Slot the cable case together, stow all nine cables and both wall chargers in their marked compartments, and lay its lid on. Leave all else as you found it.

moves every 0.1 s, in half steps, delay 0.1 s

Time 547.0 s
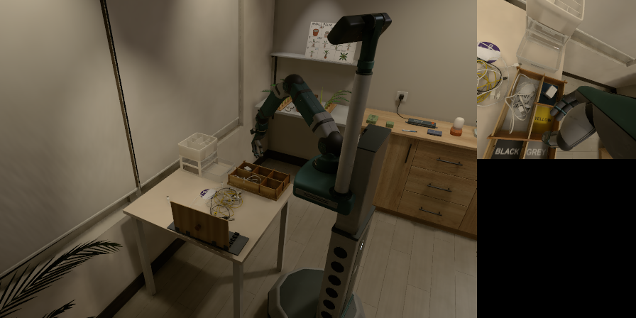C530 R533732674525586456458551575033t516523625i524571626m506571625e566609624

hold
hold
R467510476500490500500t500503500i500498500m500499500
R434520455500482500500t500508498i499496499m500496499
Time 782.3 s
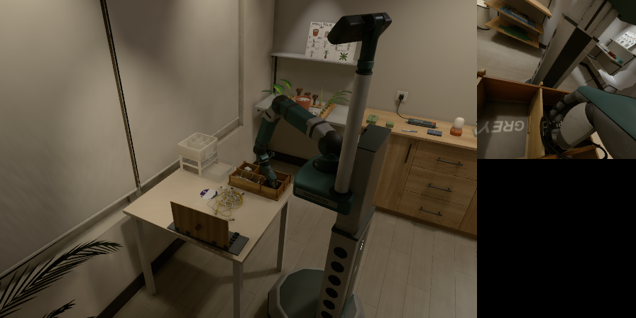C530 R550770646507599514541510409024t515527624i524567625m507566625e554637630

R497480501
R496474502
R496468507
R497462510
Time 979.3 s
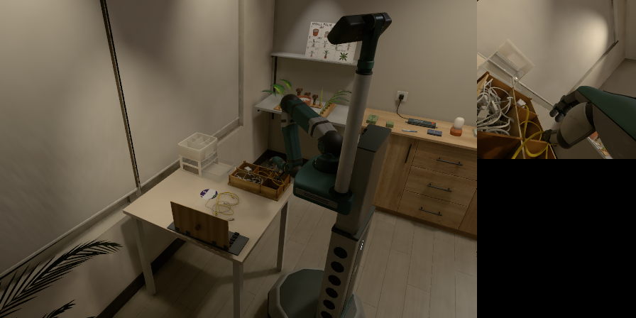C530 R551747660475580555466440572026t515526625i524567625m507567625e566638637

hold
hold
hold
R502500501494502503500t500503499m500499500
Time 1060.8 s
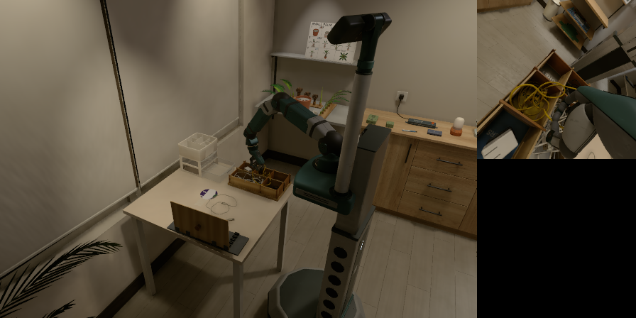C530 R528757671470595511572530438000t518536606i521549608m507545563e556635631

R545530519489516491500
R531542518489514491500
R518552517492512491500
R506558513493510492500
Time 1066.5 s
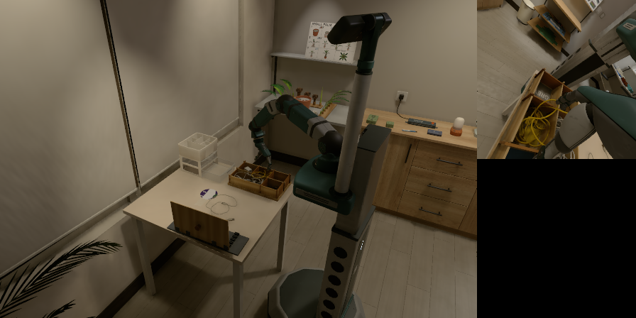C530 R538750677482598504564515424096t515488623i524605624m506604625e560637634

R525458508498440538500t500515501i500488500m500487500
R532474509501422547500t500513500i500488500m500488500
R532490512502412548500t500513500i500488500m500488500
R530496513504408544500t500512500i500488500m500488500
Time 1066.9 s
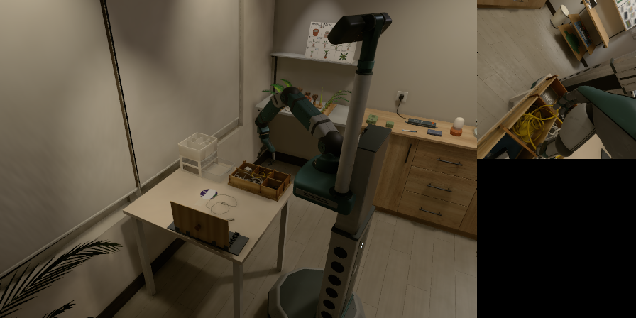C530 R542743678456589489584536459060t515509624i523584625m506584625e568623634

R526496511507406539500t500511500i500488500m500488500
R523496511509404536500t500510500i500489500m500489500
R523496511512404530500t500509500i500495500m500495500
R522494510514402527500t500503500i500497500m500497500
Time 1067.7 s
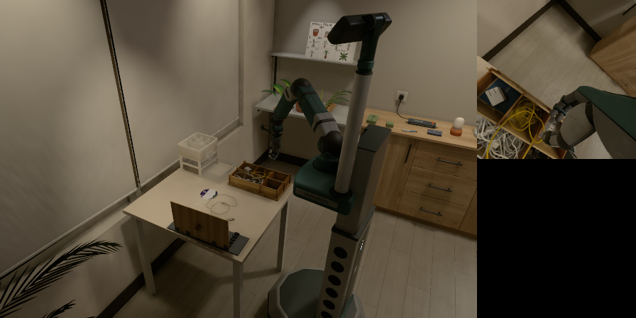C530 R553740681475577442536563569026t515526624i523566625m506567625e578616633

R516492505520400505500t500500501i500501500m500500501
R515492502521402503500t500499501
R511494502516428500500
R506498501507466500500t500499500
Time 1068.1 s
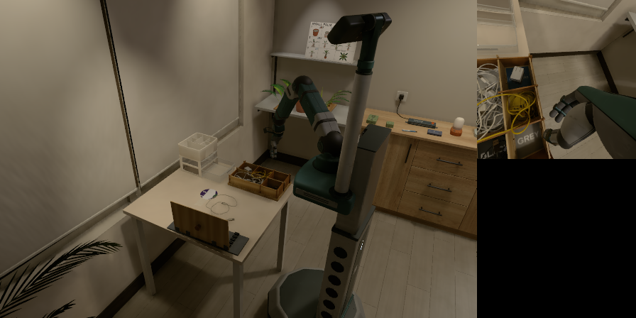C530 R557739682508584447486554583024t515527625i523566625m506567625e578613632

hold
R500500500
R498498499500500500500t500503500i500499501m500497500
R481496489499474497500t500504499i501500500m500498499
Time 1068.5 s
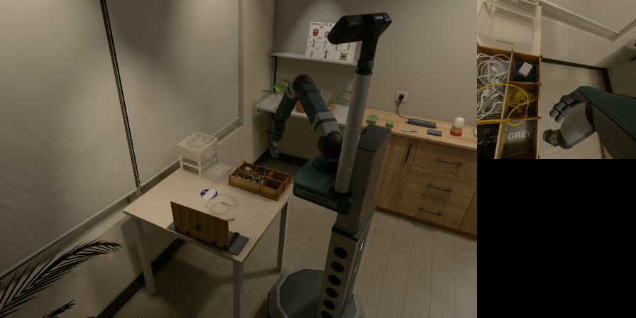C530 R558739683516586451473551582025t515526625i523567625m506567626e579612631

R458494473497436494500t500502500i500499500m500498500
R442490461496412491500t500504499i500498499m500498499
R440490456498404492500t501509498i499495499m500495499
R443490455497404494500t500499500i500501500m500499500
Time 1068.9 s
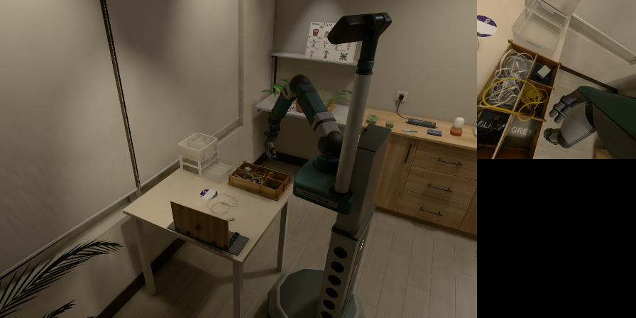C530 R552738679536584460447554566020t515530624i524566625m506564625e573611629

R445490456495406493500t500503500i500499500m500498500
R444496449495406493500t499496501i500500501m500502501
R446504438492406493500
R446512429491406492500
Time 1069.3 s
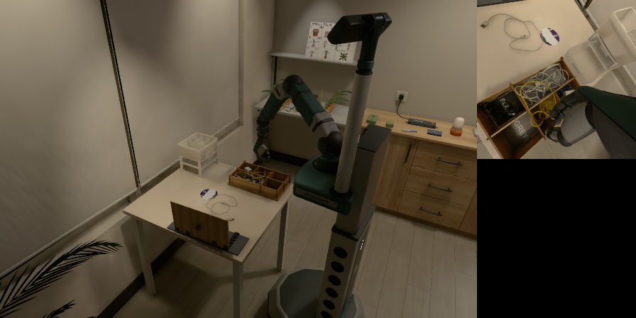C530 R541736670557581491421558517015t515533624i524564625m506562625e564610624

R445518427488406493500m500501500
R448520426488406493500t500499500
R450520427487406495500
R456524433487410495500
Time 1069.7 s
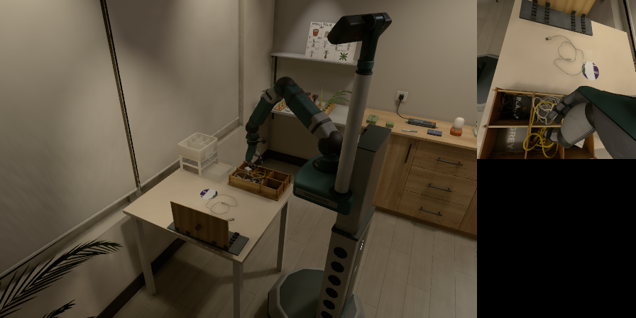C530 R528740655554579528435561454018t515530624i523564626m506564625e552611615

R462532441486418496500
R480544467490446497500
R499554497
R510542510
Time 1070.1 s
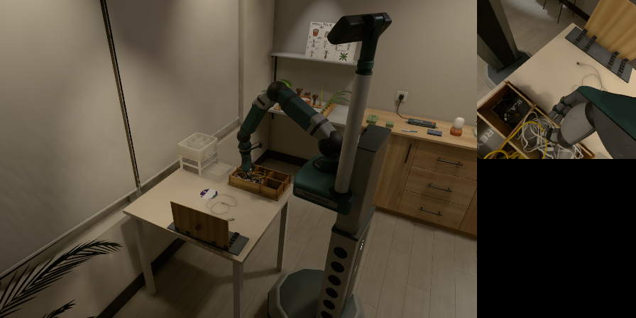C530 R521746645539581545465558426019t515530624i523564626m506564625e545615612

R509520508
R501502503500500500500
R500500500
hold
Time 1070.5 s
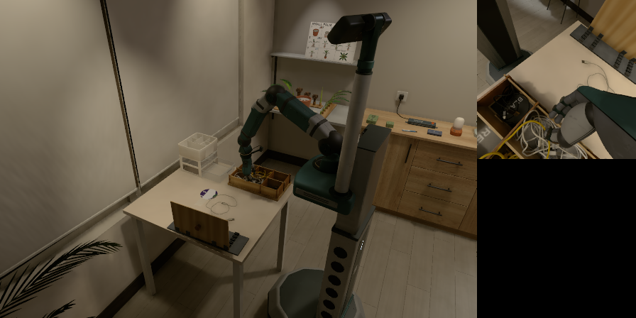C530 R522751647538581545466557425019t515530624i523564626m506564625e545619614

R504506505500504500500
R511514509500508500500
R514520513500510500500
R513520514500508500500
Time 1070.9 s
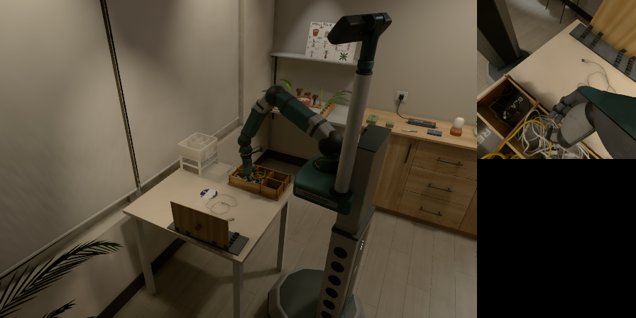C530 R524753648540581543464557426019t515530624i523564626m506564625e545621616

R512518512500506500500
R509518508500504500500
R506512506
R502506504500502500500
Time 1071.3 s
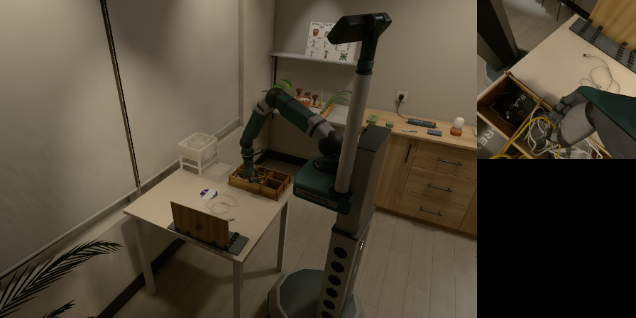C530 R526757650542581542461557428019t515530624i523564626m506564625e545624618

hold
hold
hold
Rt500504500i500494500m500496500
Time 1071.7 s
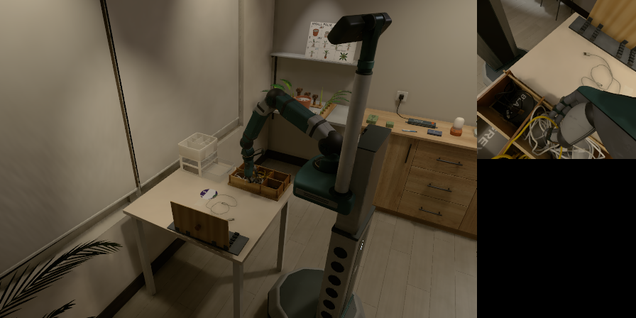C530 R526757650542581541461557428018t515530624i523564626m506563625e546624618

hold
Rt500504500i500494499m500495500
Rt500504500i500494499m500495500
Ri500495500m500495500
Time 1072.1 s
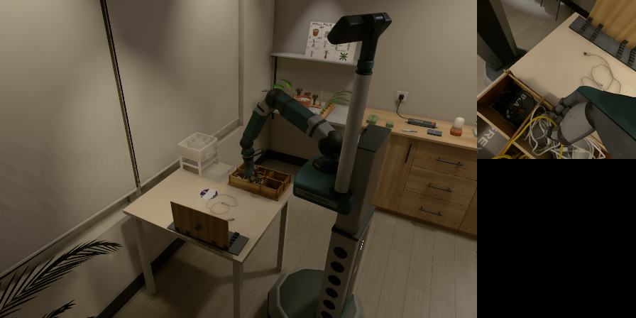C530 R526757650542581541461557428010t515534624i523558625m506559625e546624618

Rt500504500i500496500m500495500
Rt500504500i500496500m500495500
Rt500504500m500496500
Rt500504500i500495499m500495500
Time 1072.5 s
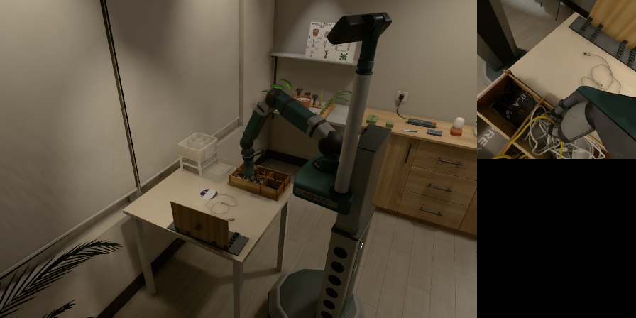C530 R526757650542581541461557428000t515539624i524552625m506552625e545624618

Rt500504500i500495499m500495500
Rt500505500
Rt500507499
Rt500507498i499498499m499496498
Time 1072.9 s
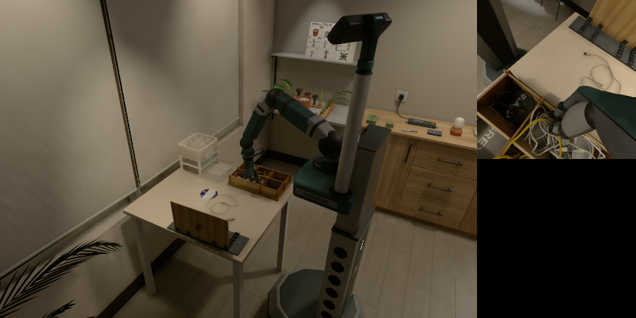C530 R526757650542581541461557428000t515539625i524549625m507549626e545624618

Rt501512496i498495498m499493496
R500498500t502517493i497493497m499490495
R500494500t502517493i497493497
R500492500t501516494
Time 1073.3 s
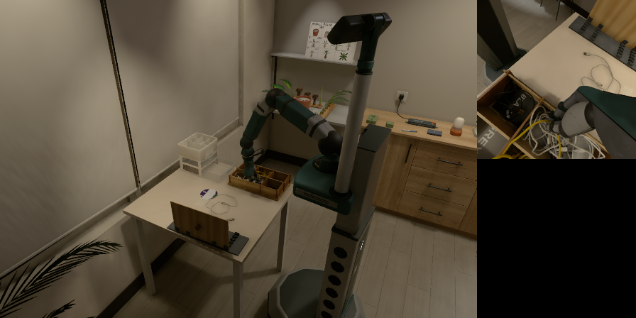C530 R526757650542581541461557428000t516541625i523547625m508548626e546624618

hold
hold
hold
R504490516507540500500
R510482531513578501500
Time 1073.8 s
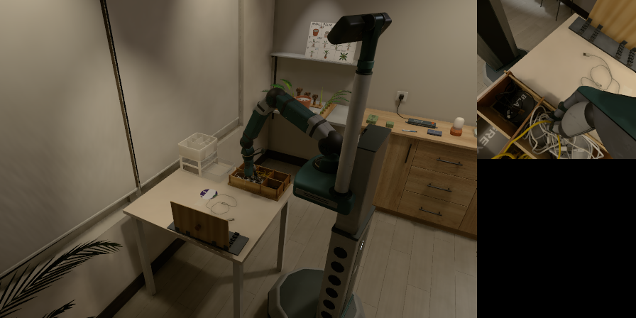C530 R526756650543581541460558429000t516541625i523548625m508548626e546623618

R514476543515598502500
R516476544514600504500
R516476544514600504500
R517478542511600504500
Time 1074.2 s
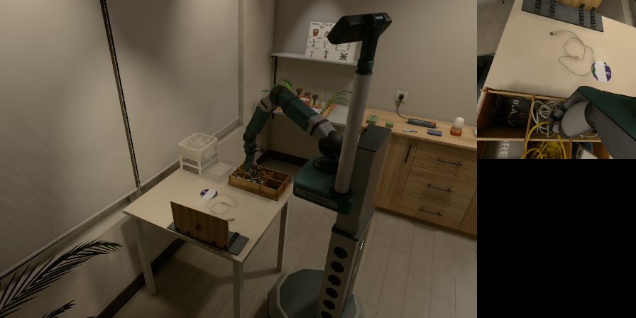C530 R529752657560578516428562470000t516541625i523547625m508548626e551621621

R520476542510600506500
R520476542509602508500
R523476541509602508500
R524478539507600508500
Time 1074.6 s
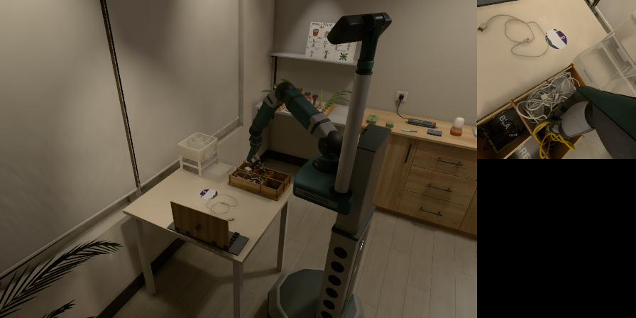C530 R533747664555581479425559530000t515541625i523547625m508548626e558618625

R524482535505600507500
R522486529500600507500
R521490524497600505500
R520494521495600504500
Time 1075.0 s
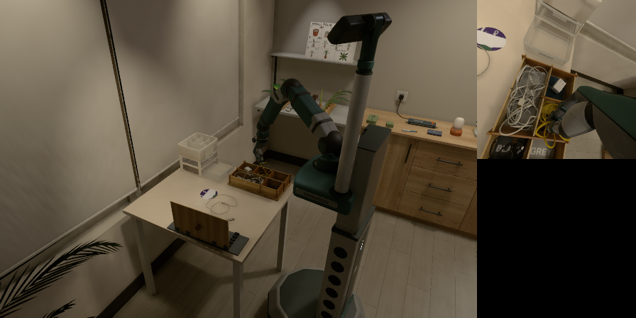C530 R537743671520584450468554578000t515541625i523547625m508549626e566615628

R521496519495602504500
R520496517494602503500
R521494515494600503500
R520494514495600501500
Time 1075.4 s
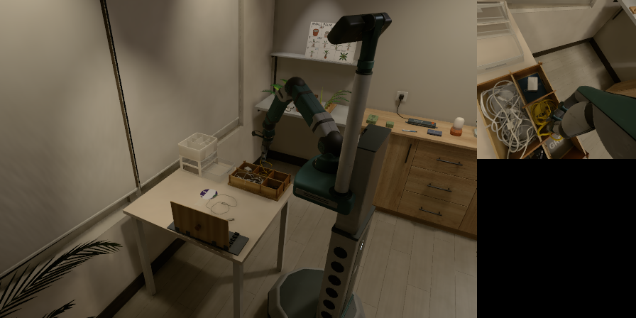C530 R539742674483582445518557580000t515541625i523547625m508549626e570614629

R518496513495600501500
R516496512496602500500
R516496509494602499500
R514498508494600499500
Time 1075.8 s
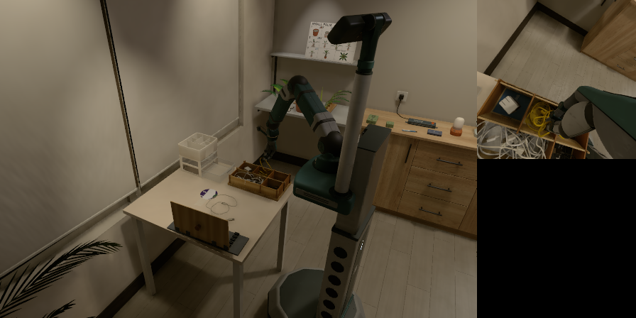C530 R541741678450580467565560547000t515541625i523547625m508549626e572612629

R508504507491600495500
R502512504487600490500
R489528498477596480500
R481544493470590471500
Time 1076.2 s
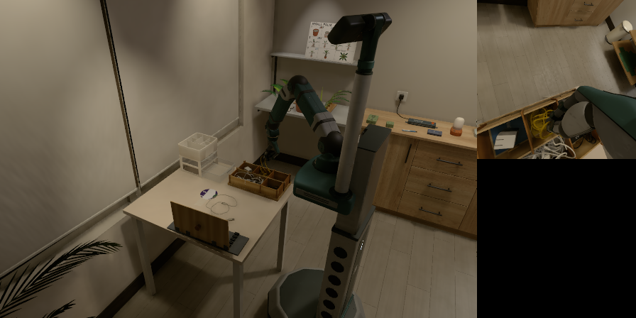C530 R543743680444582506580556480000t515541625i523547625m508549626e570615630

R473554491469586461500
R473552491472578456500
R483534493483548469500
hold
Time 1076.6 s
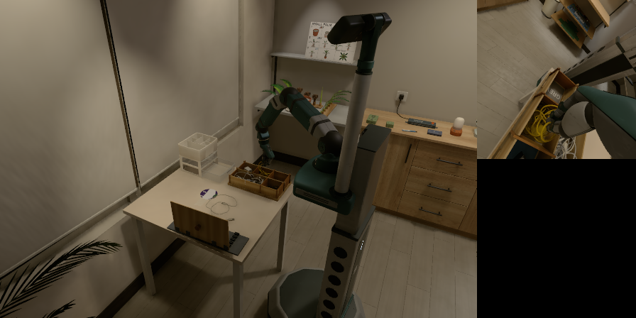C530 R539753679474596513564527428000t515541625i523548625m508549627e562634634

R503500499501504498500
hold
R501500503500500500500
hold
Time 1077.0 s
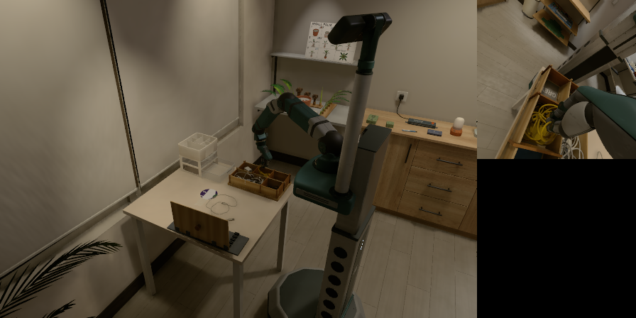C530 R539754679477596513562525426000t515541625i523548625m508549627e562635634

hold
R498516499497500498500
R496530500491500495500
R496540500490502494500
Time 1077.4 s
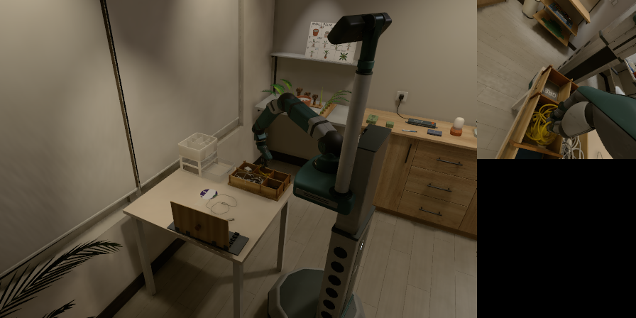C530 R539755679477597512562524426000t515541625i523548625m508549627e561636635

R496538500491502495500
R498538496493500496500
R498538496495500497500
R497538498495500497500
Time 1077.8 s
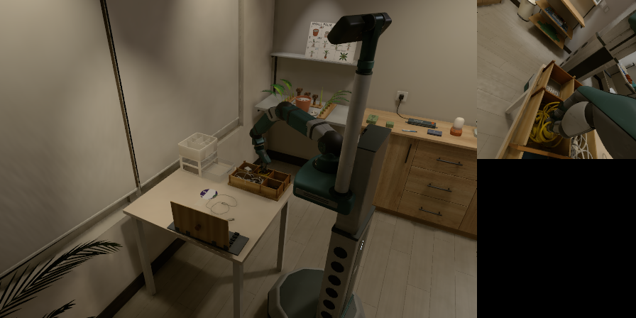C530 R538763678481598506563516424000t515541625i523548625m508549627e560648636

R497536498
R499522497498498499500
R499508497
R500500500
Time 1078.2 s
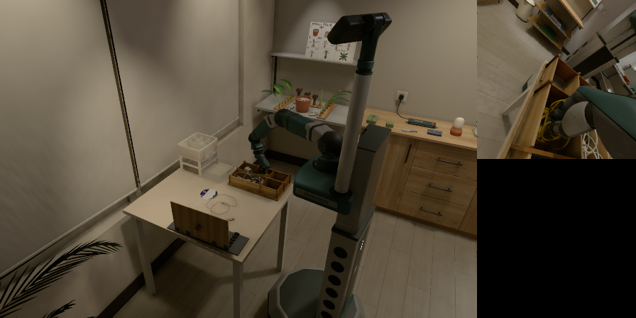C530 R538770678483599503564513424000t515541625i523548625m508549626e559657636

hold
hold
hold
hold
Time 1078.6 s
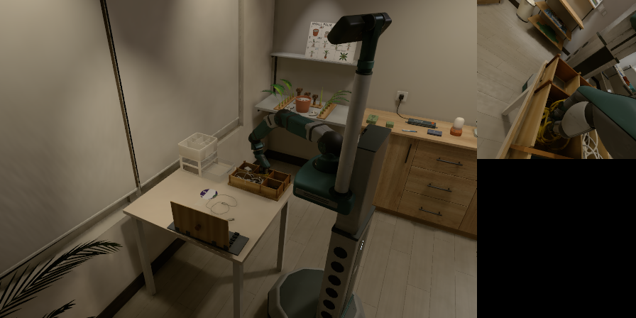C530 R538770678483598503564513424000t515541625i523548625m508549626e559657636

R499498502t501514495i499496498m497493496
R496494502t501502498i501505501m499502498
R495492504t500489500i502514502m500514500
R497492505t500483501i501517502m501517500
